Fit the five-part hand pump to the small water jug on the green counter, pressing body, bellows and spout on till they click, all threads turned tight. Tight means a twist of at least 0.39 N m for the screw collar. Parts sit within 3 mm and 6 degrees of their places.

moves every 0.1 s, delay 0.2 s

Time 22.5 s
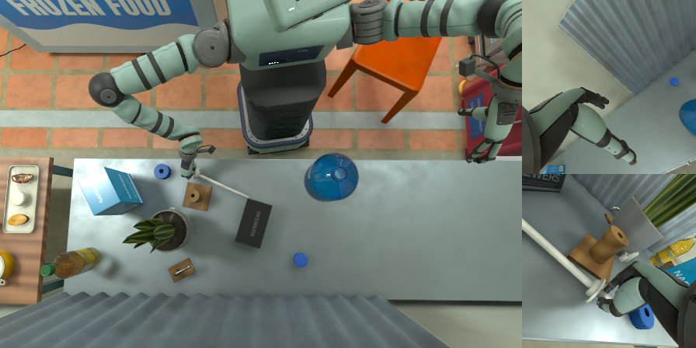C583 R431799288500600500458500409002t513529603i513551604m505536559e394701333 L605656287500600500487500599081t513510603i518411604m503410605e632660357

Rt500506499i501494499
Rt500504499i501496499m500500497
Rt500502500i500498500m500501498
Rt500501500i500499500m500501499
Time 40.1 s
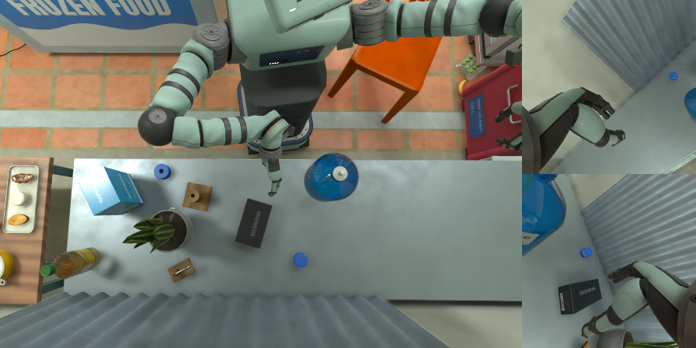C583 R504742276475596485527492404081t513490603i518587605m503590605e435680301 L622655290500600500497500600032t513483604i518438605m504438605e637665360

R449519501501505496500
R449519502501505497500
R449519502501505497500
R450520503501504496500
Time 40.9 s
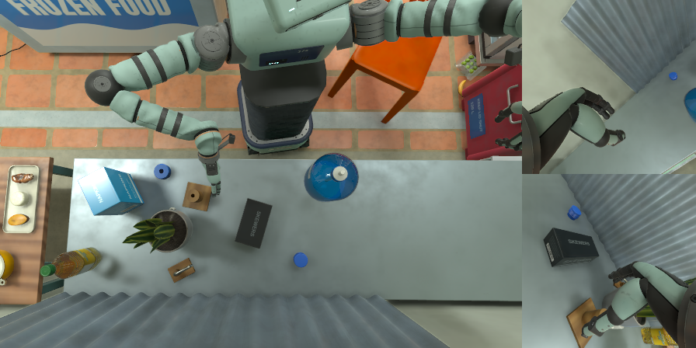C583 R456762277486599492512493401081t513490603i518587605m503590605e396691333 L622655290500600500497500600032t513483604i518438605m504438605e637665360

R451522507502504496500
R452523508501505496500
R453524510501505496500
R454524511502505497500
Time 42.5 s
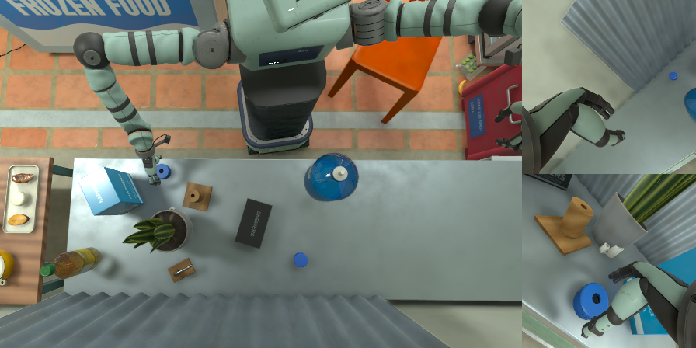C583 R400793289500600500494500400081t513490603i518588605m503590605e389690355 L622655290500600500497500600032t513483604i518438605m504438605e637665360

R501498500
R502498500
hold
hold
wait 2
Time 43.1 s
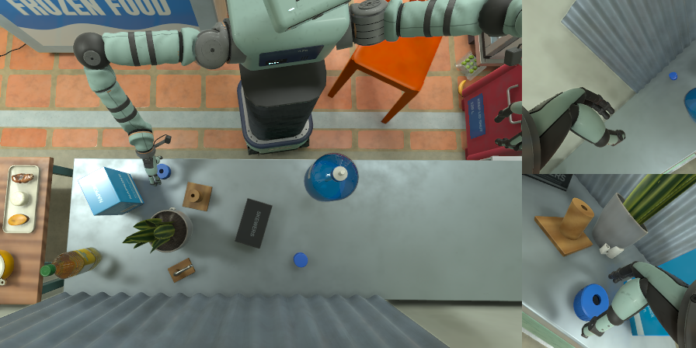C583 R400793289500600500494500400081t513490603i518588605m503590605e389690355 L622655290500600500497500600032t513483604i518438605m504438605e637665360

R500504501t500511502i500495501m500495500
R500510501i500495501
R500514501i500497500m500495500
R501515501t499505500i500501499m500495500
R500512501t500504500m500495500
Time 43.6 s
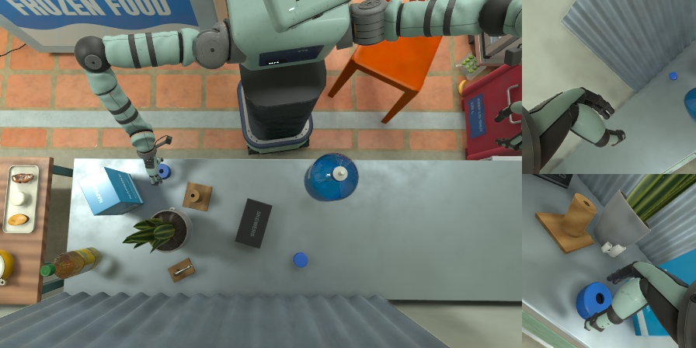C583 R400796289500600500494500400072t513499605i517580607m503586605e389692353 L622655290500600500497500600032t513483604i518438605m504438605e637665360

R500509501t500504500i500504499m500495500
Rt500504500i500508498m500495500
R501500501t500504500m500495500
Rt500504500m500495500
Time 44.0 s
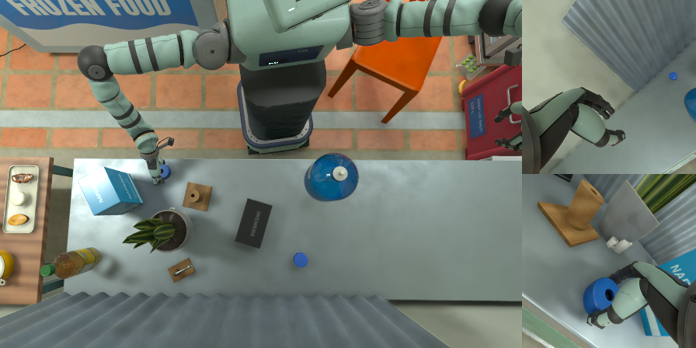C583 R400802289500600500494500400064t513503605i517580607m503580605e389695349 L622655290500600500497500600032t513483604i518438605m504438605e637665360

Rt500504500m500495500
Rm500495500
Ri500498501m500499500
Rt500509500i500494502m500498500
Rt500515498i500490502m500496499
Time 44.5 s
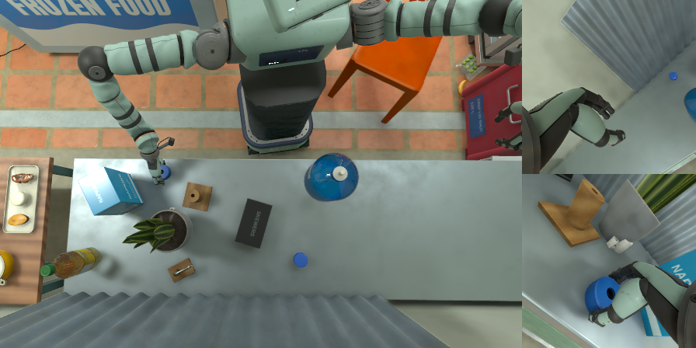C583 R401802289500600500494500400062t513507605i517587605m503575605e389695348 L622655290500600500497500600032t513483604i518438605m504438605e637665360

Rt500515498i500491502m500494499
Rt500514498i500492501m500490499
Rt500514498m500489499
Rt500515498m501489499
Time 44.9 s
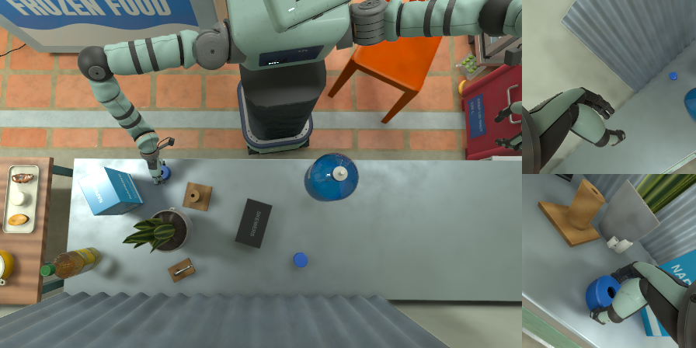C583 R401802289500600500494500400054t513510604i518578607m503576605e389695348 L622655290500600500497500600032t513483604i518438605m504438605e637665360

R500497501i500496500
R500489501500499500500i500497500
R503479501500496500500
R511468500501489500500
R521461498500482500500
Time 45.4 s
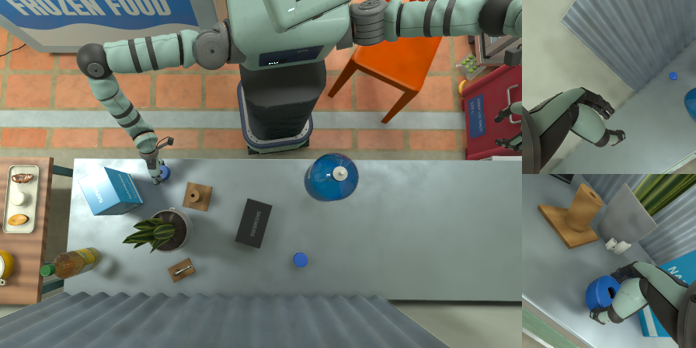C583 R401799289500600500495500400054t513510604i518577607m503575605e389694350 L622655290500600500497500600032t513483604i518438605m504438605e637665360

R529460495499480499500
R534464494500480499500
R539467493500479500500e505488499
R544469493500478500500
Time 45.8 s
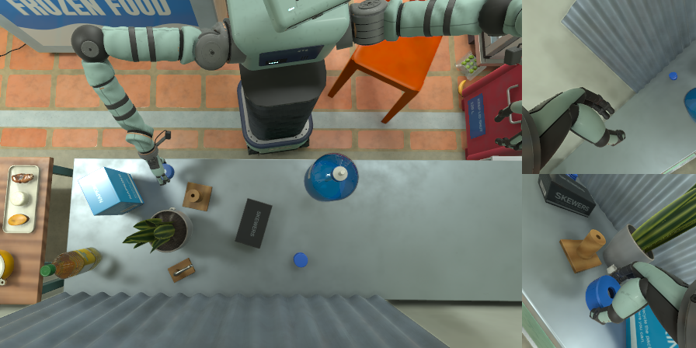C583 R411783287500600500520500402054t513510604i518577607m503575605e390687358 L622655290500600500497500600032t513483604i518438605m504438605e637665360

R547470494500477499500
R548472495500477499500
R549473494500477499500
R549474494500478499500
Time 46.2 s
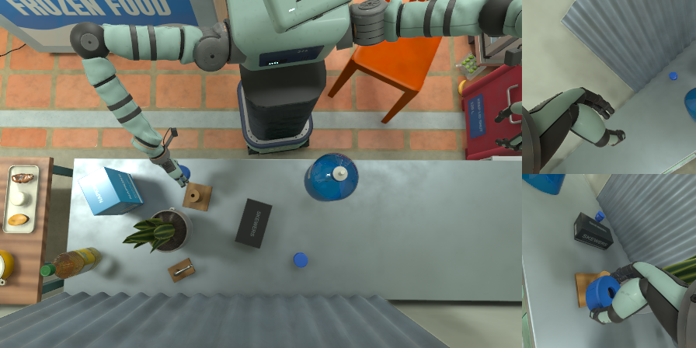C583 R430770283499600500552500414054t513510604i518577607m503575605e392683357 L622655290500600500497500600032t513483604i518438605m504438605e637665360

R549476494500478499500
R549477493500478500500
R549477493500478500500
R549477494500478499500
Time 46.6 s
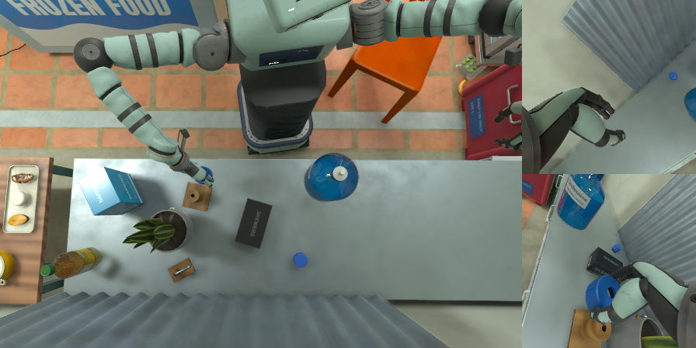C583 R448760281500600500575500434054t513510604i518577607m503575605e391688350 L622655290500600500497500600032t513483604i518438605m504438605e637665360

R549478494500478499500
R549479495500479500500e520517454
R550479495500479500500e527512453
R551480495500478499500
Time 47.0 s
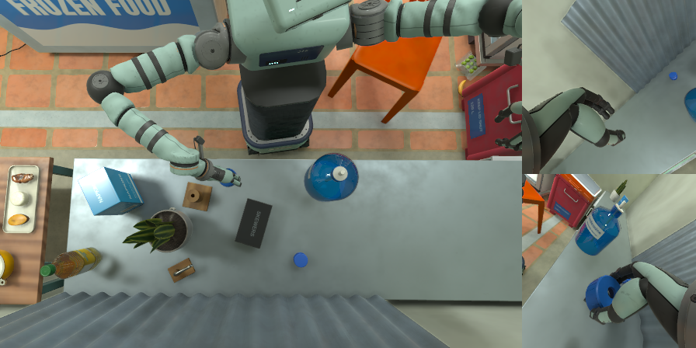C583 R473750277500600500594500467054t513510604i518577607m503575605e395698333 L622655290500600500496500600032t513483604i518438605m504438605e637665360

R551481495500478499500
R550481496499478499500
R550481496499479499500
R550482497500479500500
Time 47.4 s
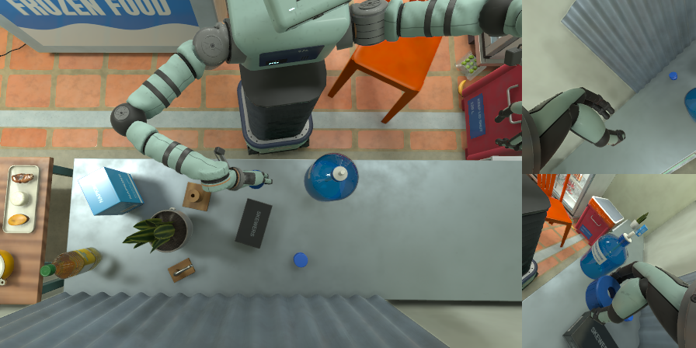C583 R496741274500600501600500500054t513510604i518577607m503575605e409703312 L622655290500600500496500600032t513483604i518438605m504438605e637665361

R551483498500478500500
R551483498499478499500
R551484499499479499500
R551485500499479500500
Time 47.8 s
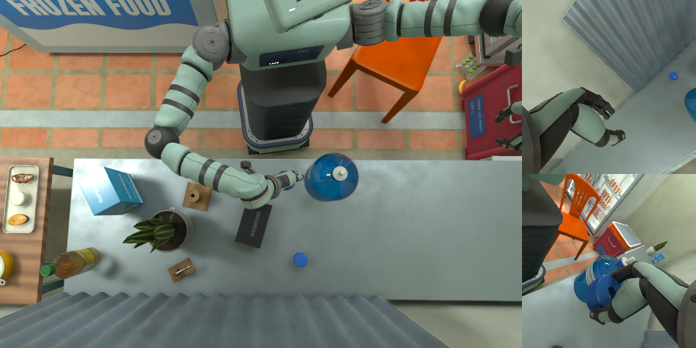C583 R519734272499600501594500534053t513510604i518577607m503575605e432704297 L622655290500600500496500600032t513483604i518438605m504438605e637665361

R551486501499479500500
R551486503499479499500
R548488508499480499500e574501508
R544491512499481499500e574505515
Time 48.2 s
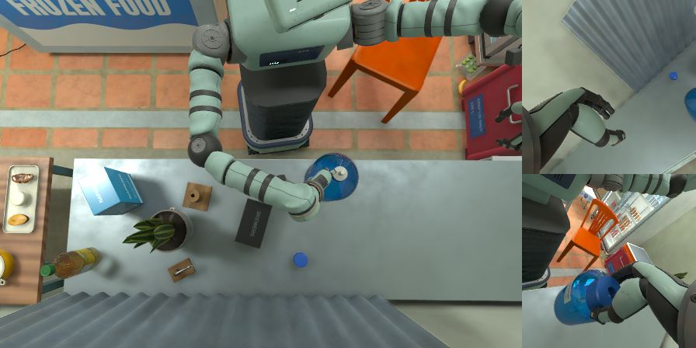C583 R542728272499600501577500563053t513510604i518577607m503575605e461700291 L622655290500600500496500600032t513483604i518438605m504438605e637665361

R532497514500485500500
R517501515500490500500
R505500511499495499500
hold
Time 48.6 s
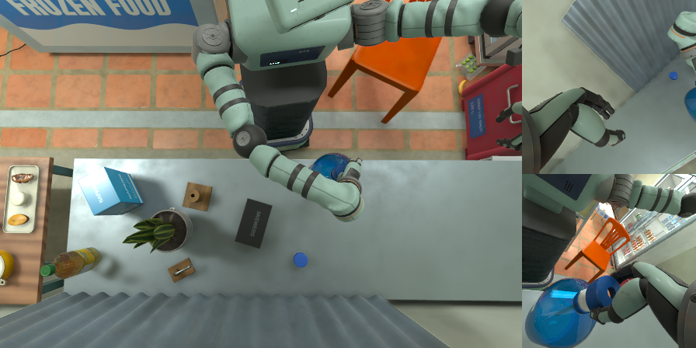C583 R560726277499600501558500581053t513510604i518577607m503575605e491700296 L623656290500600500497500600032t513483604i518438605m504438605e637665361

hold
R499499501500500500500
hold
hold
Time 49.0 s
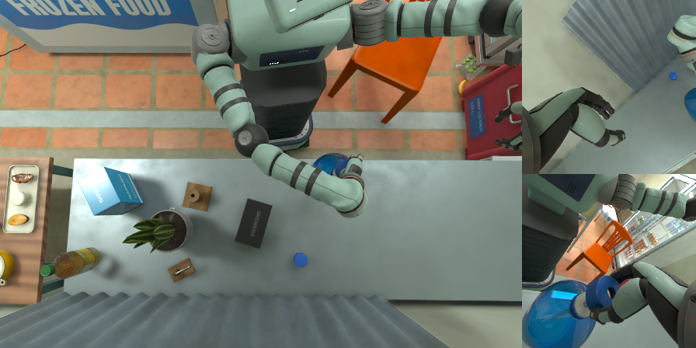C583 R561726278500600500556500583053t513510604i518577607m503575605e492700297 L622655290500600500497500600032t513483604i518438605m504438605e637665360

hold
hold
R497499501
R496499502
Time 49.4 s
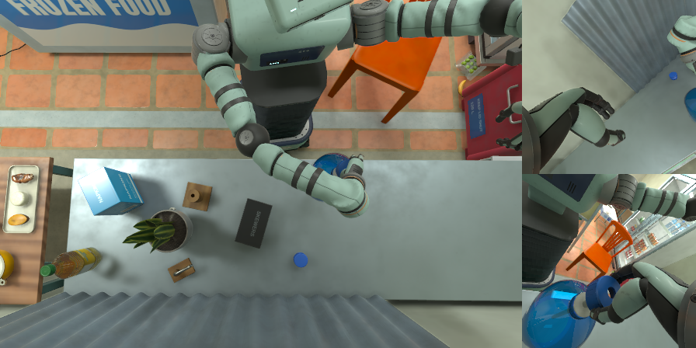C583 R561726278500600500556500583053t513510604i518577607m503575605e493700297 L622655290500600500496500600032t513483604i518438605m504438605e637665361

R496498502
hold
hold
R497506501498500498500
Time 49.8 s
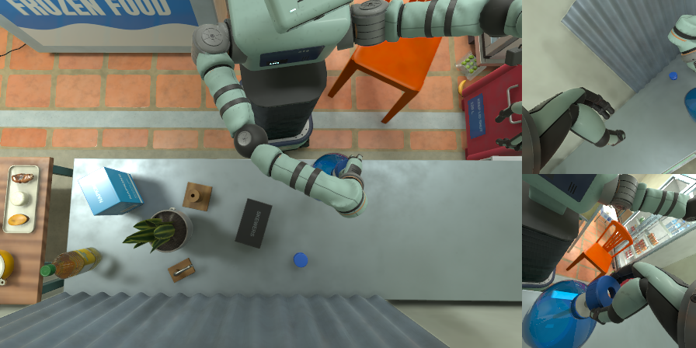C583 R560726278500600500556500583053t513510604i518577607m503575605e492701296 L622655290500600500497500600032t513483604i518438605m504438605e637665360

R496513500497500496500
R497516499498500497500e496522498
R498517500499500499500t499515498i499498500m501489499
R499516501
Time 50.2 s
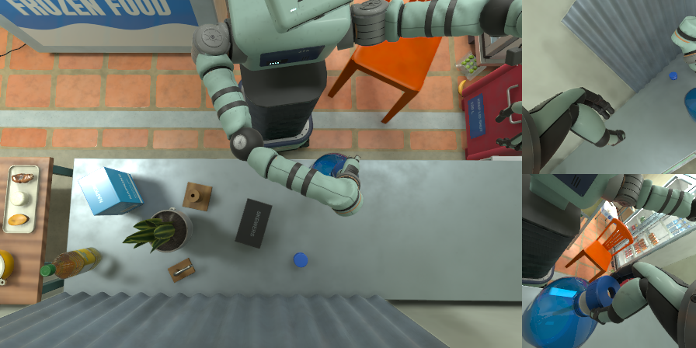C583 R560730278503600497556500583053t513510604i518577607m503575605e489704295 L622655290500600500497500600032t513483604i518438605m504438605e637665360

R499513502
R498511502
R498508501
R498503501 L498498501
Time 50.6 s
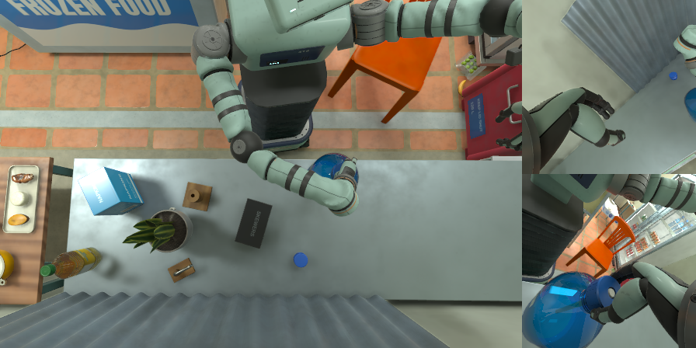C583 R560737278503600497556501583054t513510604i517578606m504576605e488711295 L622655290500600500497500600032t513483604i518438605m504438605e637665361

hold
hold
hold
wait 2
R499499501502505502500
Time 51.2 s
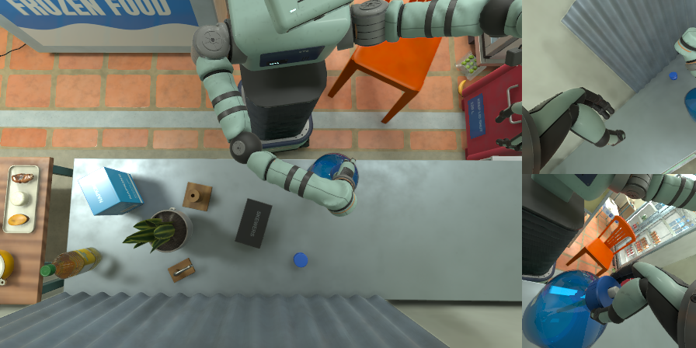C583 R560739278504600497556501583054t512510604i517577606m504576605e487713295 L622655290500600500497500600032t513483604i518438605m504438605e637665361

R499499500503512503500
R499498501502521502500
R498499501501528501500
R498499501501530500500t501515498
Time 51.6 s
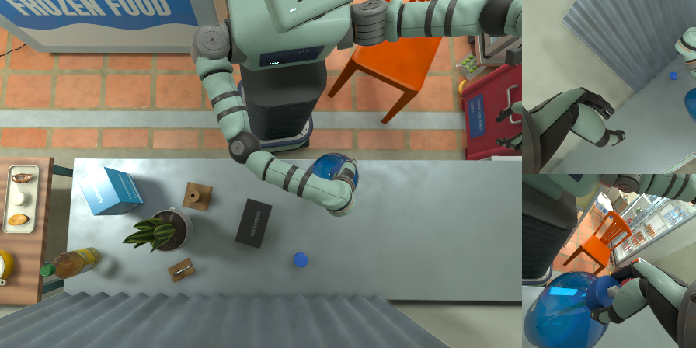C583 R560739278500600499566500575054t512510604i517578606m504576605e487713294 L622655290500600500497500600032t513483604i518438605m504438605e637665361

R498498502500530500500
R498499502500530500500
R498499502500531499500
R498498502500531500500
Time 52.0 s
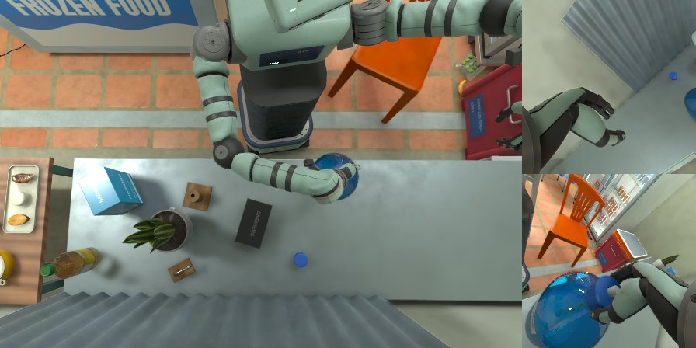C583 R559739278499600500592501538054t512511604i517578606m504576605e475716292 L622655290500600500497500600032t513483604i518438605m504438605e637665360

R499498501500530500500
R499498501500530500500
R499498502500530500500
R499498502500531500500t502515499
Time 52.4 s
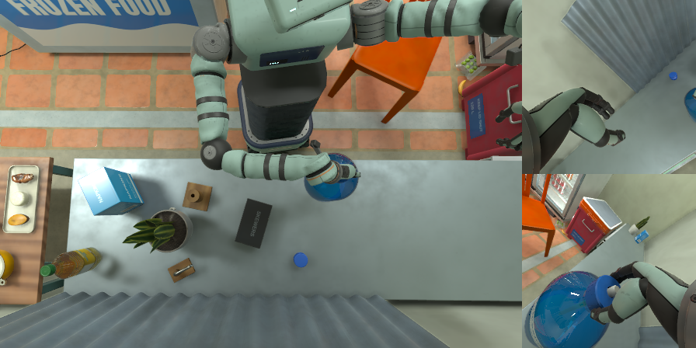C583 R559740278500600500600500492054t513511604i517578606m504576605e467714290 L622655290500600500497500600032t513483604i518438605m504438605e637665360

R499498502500531500500
R499498502500531499500
R499498502500531499500e511486501
R500498502501531500500
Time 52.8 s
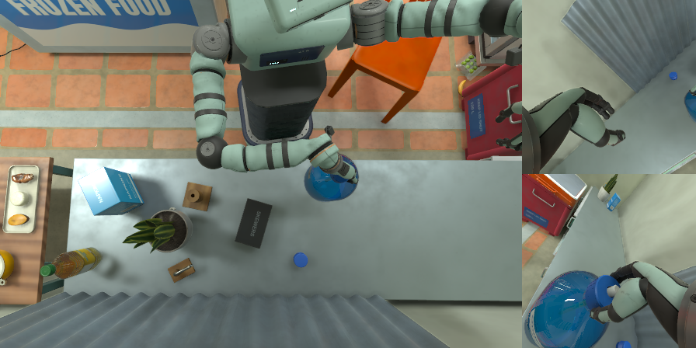C583 R559740279499600500588500452054t513511605i517578606m504576605e466707290 L622655290500600500497500600032t513483604i518438605m504438605e637665360

R500498502500530500500
R500498502500530500500
R500498501500531500500
R500498501500531499500
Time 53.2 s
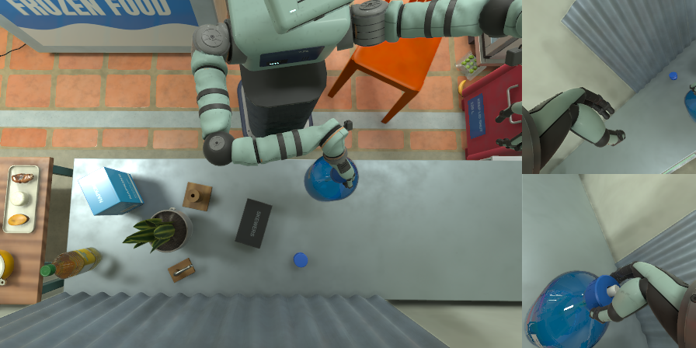C583 R560740279500600500552500415054t514511605i517578606m504576605e472699291 L622655290500600500497500600032t513483604i518438605m504438605e637665360

R500498501500531499500
R500498501500531500500
R500498501499531500500
R500498501499531500500
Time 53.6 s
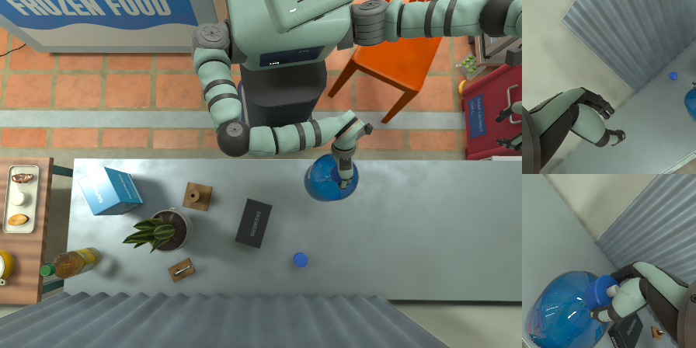C583 R560740279500600501507501400054t514511605i517578606m504576605e482689295 L622655290500600500497500600032t513483604i518438605m504438605e637665360

R499498501500530500500t500515498m499489499
R499498500500530500500
R499498500499528500500
R499498501499517500500
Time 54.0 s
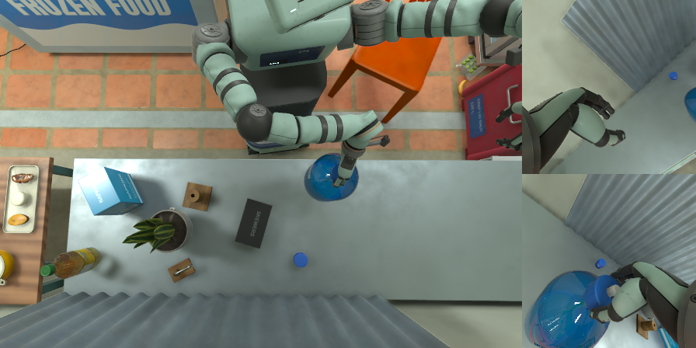C583 R561740279500600501461501408054t514511605i517578606m504576605e495681303 L622655290500600500496500600032t513483604i518438605m504438605e637665360

hold
R498498501500501500500
hold
hold
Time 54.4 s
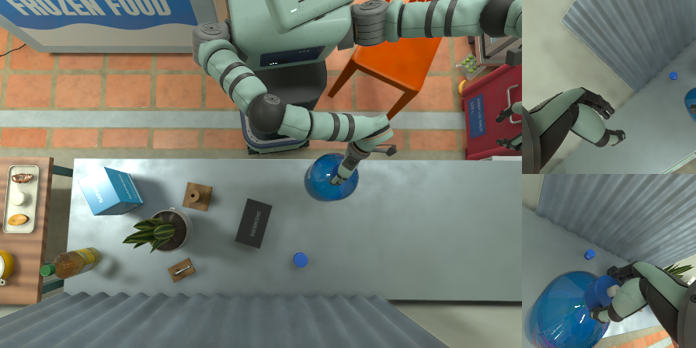C583 R561740279500600500442500418053t513511605i517578606m503575606e502679308 L622655290500600500497500600032t513483604i518438605m504438605e637665360

R498498501500499500500t499511498m501492499
R498498501500498500500t500504500i500499500m500497500
R498498501499494500500t500499500i500501500m500501500
R498498501499486499500t500499500i500502500e489507489
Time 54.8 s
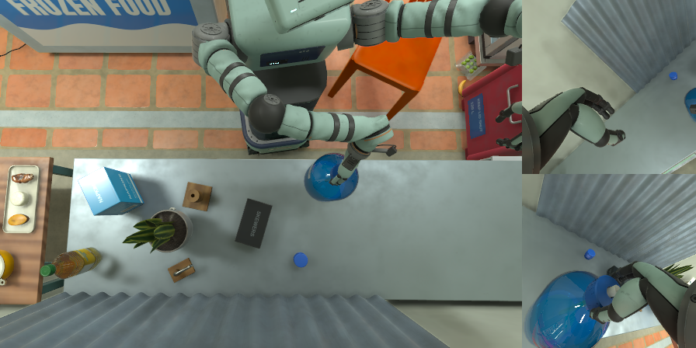C583 R561740279500600501443500418054t514510605i517578606m503575606e502679308 L622655290500600500497500600032t513483604i518438605m504438605e637665360

R498498501500471499500t499499500i500503500m500502500
R499498501501458500500t499499500
R498498500500452500500i500500501
R498498500500450500500i500498500
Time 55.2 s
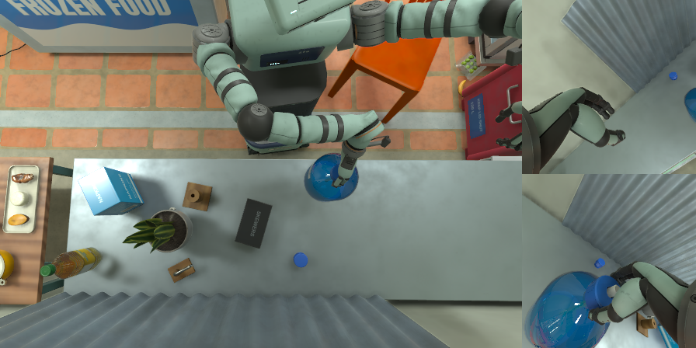C583 R561740279500600500473500404058t514508605i517581606m503577606e495681303 L622655290500600500497500600032t513483604i518438605m504438605e637665360

R498498501500450500500i500496500
R498498500500450499500i500496500
R499499500500450499500i500496499
R498499500500451500500t498501500i500496499
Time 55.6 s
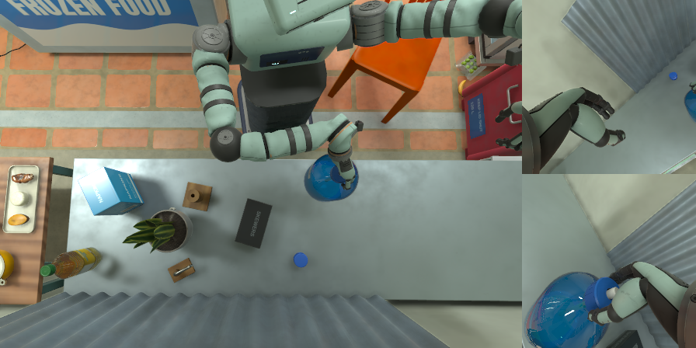C583 R561739279499600500547500412058t514507605i517578607m503578606e477694293 L622655290500600500497500600032t513483604i518438605m504438605e637665360

R498499500501451500500e488534499
R499498499501450500500i500498500
R499498499500450499500t497502500
R499499500501450499500
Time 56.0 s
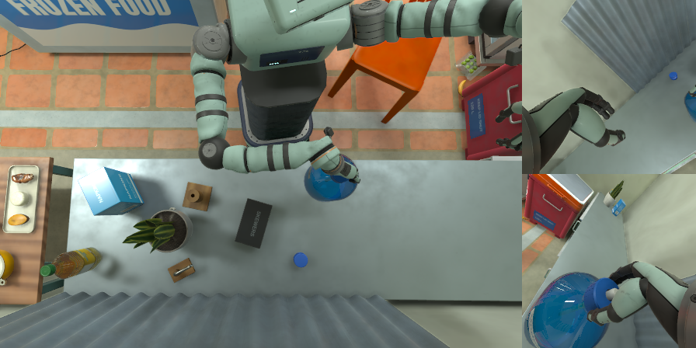C583 R560739279499600500595501468057t515506605i517574606m503578606e467709290 L622655290500600500496500600032t513483604i518438605m504438605e637665360

R499499500501450500500t496503500i500498500
R499498500501450500500t496503500
R500498501501449500500
R500498502500453500500t497503500i500496501
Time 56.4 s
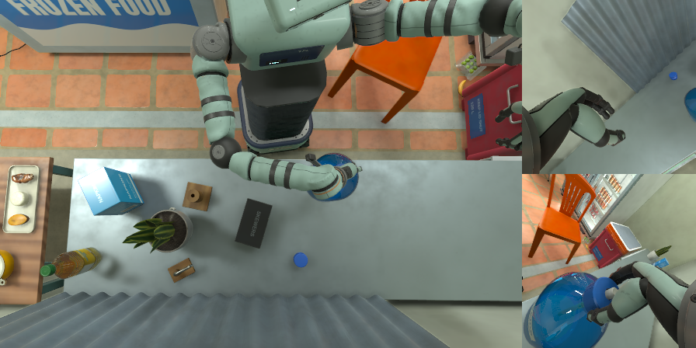C583 R560739278500600499591501542057t515506605i517574606m503578606e473715291 L622655290500600500497500600032t513483604i518438605m504438605e637665360

R499498502500471500500
R499498502500490500500
Rt498504500i500496500
hold
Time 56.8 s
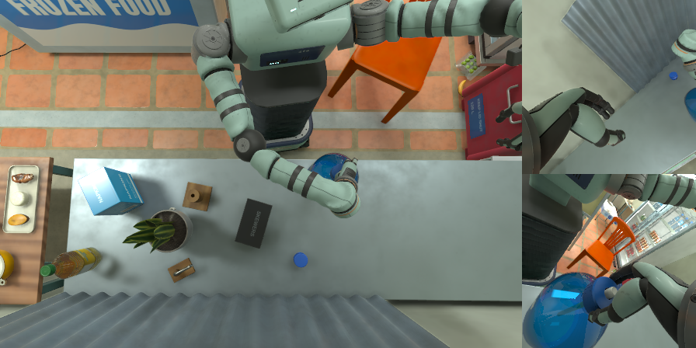C583 R560739278500600500555500583057t513506605i517574606m503578606e490710296 L622655290500600500497500600032t513483604i518438605m504438605e637665361

Ri500496500
R499498502t499505500
Rt499497499i501504499m500495499
R499499502500501500500t500496499
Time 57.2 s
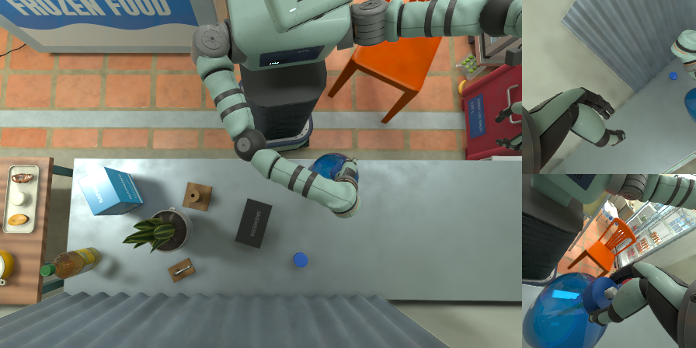C583 R560739278500600500555500583057t513506605i517574606m503578606e491710296 L622655290500600500497500600032t513483604i518438605m504438605e637665360

R498499502500504500500m500495500
R498498501500509500500i500502500m500495500
R498498501500520500500m500495500
R498499501500536500500t500502500i500499500m501500500
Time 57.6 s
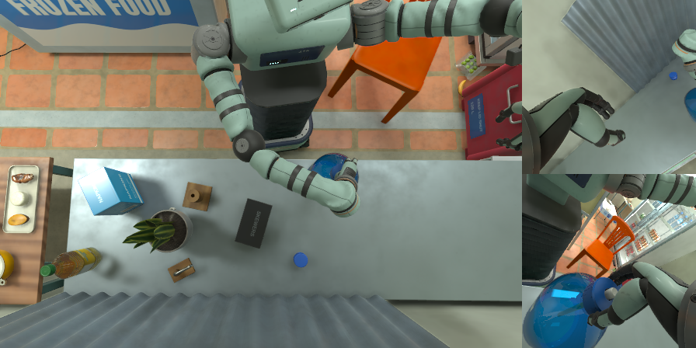C583 R560739278500600500559500581060t512503604i518577605m503573605e490711295 L622655290500600500497500600032t513483604i518438605m504438605e637665361

R498499500500547500500t501509500i500494500m500498500
R498499500500550499500t501516499i500489500m500496499
R498499501500550499500t501519499i500488500m500493499e470498495
R499499501500549499500
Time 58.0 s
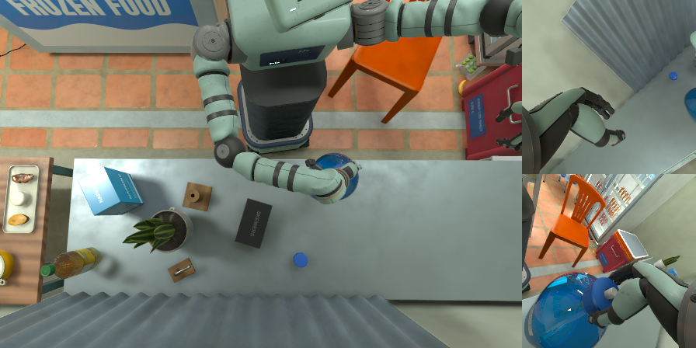C583 R560739278499600500590501544057t513505604i518576605m504573605e476714292 L622655290500600500497500600032t513483604i518438605m504438605e637665361

R499499501500549499500t501518499i499488500m500489499
R499499501500550500500t502518498
R499499501500550500500
R499499501500550499500e520473504
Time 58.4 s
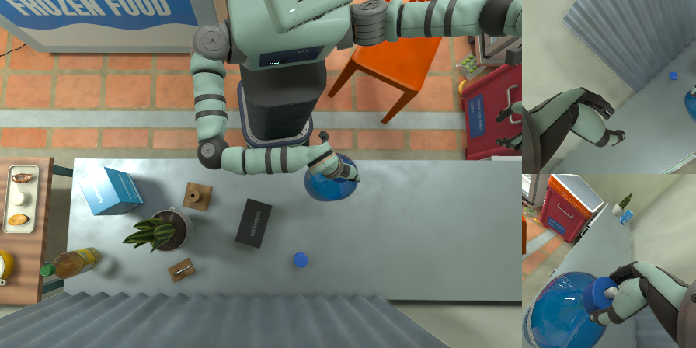C583 R560739278499600500596500471053t512507605i518573606m504572605e466709290 L622655290500600500497500600032t513483604i518438605m504438605e637665360

R499499501500550499500
R499499501500550500500
R499499501500550500500
R499500501500550500500
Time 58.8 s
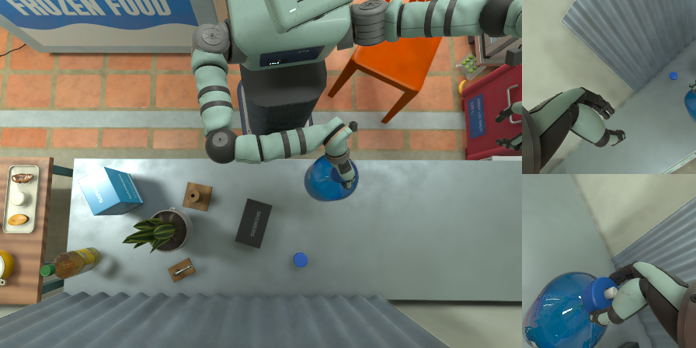C583 R560739278500600500540500408052t513507604i518572606m504571605e474695292 L622655290500600500497500600032t513483604i518438605m504438605e637665360

R499500501500550500500
R499499501500550500500
R499499501499538500500
R499499501499518499500
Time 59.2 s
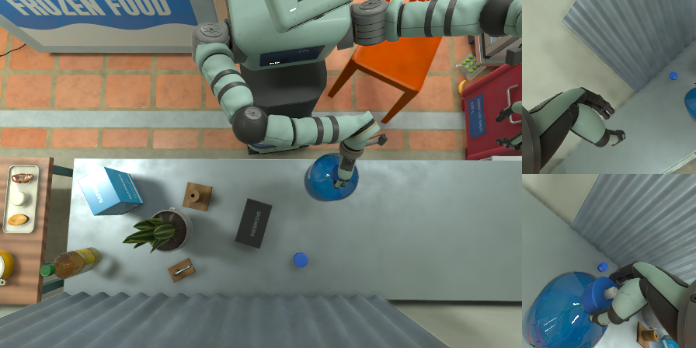C583 R560739278500600501465501406052t513506604i518572606m504571605e492682301 L622655290500600500497500600032t513483604i518438605m504438605e637665360

hold
hold
hold
R499499501500499500500t500510500i500495500m500496500
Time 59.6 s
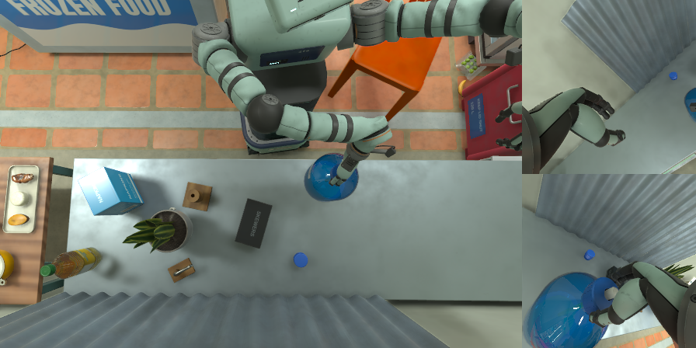C583 R560739278500600500442500418052t512506604i517572606m504571606e501678307 L622655290500600500497500600032t513483604i518438605m504438605e637665360

R499499501500498500500t499500500i500500501m500500501
R499499501500494500500t500499500i500501500m500501500
R499499501500486500500t500499500i500501500m500501500
R499500501500471500500t500498500i500502500m500502500
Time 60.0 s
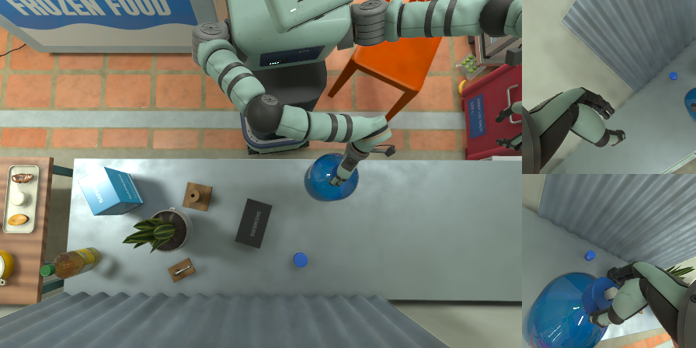C583 R560739278500600500444500417054t512506604i517573606m503572606e501678307 L622655290500600500497500600032t513483604i518438605m504438605e637665360

R498499501500456500500t500497500i500503500m500503500e462521473
R498498501500450500500t500497500i500504500m501504500
R498498501500449499500t500497500i500502500m500504499
R499499501500448499500i500500499
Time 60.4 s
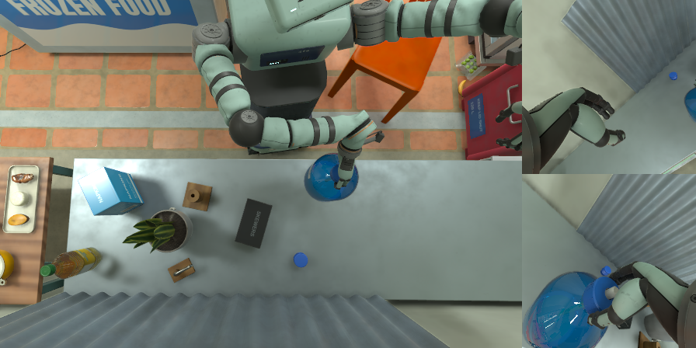C583 R560740278499600500493500400060t513503604i517576606m503575606e490682300 L622655290500600500497500600032t513483604i518438605m504438605e637665360

R499499501500448500500t500499500
R499499501500449500500
R499499500501449500500i500501500
R499499500501449500500
